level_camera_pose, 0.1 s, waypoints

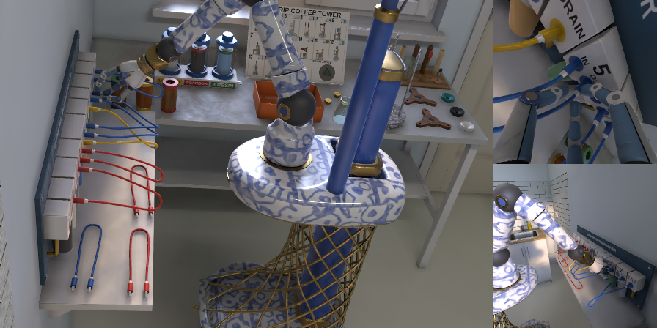R -283 1064 1718, -74 67 -7, -42 -38 82, 24, tips 0 -20 146, 17 10 147, -17 10 147. Base. Camera 1253, 9 59 80, 99 -14 0
R429766679426567493458462582024t500500500i500500500m500500500 B500500500

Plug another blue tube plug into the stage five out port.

R431764680426567493458462583022i497499499
